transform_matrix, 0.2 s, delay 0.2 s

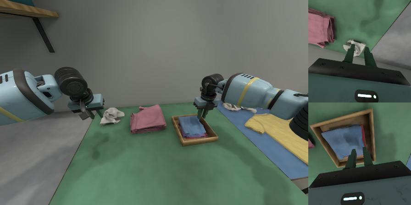R 637 -323 104, -1 -1 -100, 7 -100 1, 20. L 613 224 178, 31 3 -95, -13 99 -1, 29. Base. Head -6 34. Camera 223 -9 503, 82 -8 -56, -10 -100 0
right matrix: 0.997 0.074 -0.014 0.637 0.074 -0.997 -0.011 -0.323 -0.015 0.009 -1.000 0.104; gripper: 0.020
left matrix: -0.941 -0.130 0.311 0.613 -0.128 0.991 0.029 0.224 -0.312 -0.013 -0.950 0.178; gripper: 0.029
base: 0.000 0.000 0.000
head: -0.098 0.599

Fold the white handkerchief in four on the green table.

right matrix: 0.994 0.105 -0.012 0.634 0.105 -0.994 -0.011 -0.320 -0.013 0.009 -1.000 0.118
left matrix: -0.869 -0.367 0.332 0.628 -0.369 0.928 0.061 0.214 -0.330 -0.069 -0.941 0.169
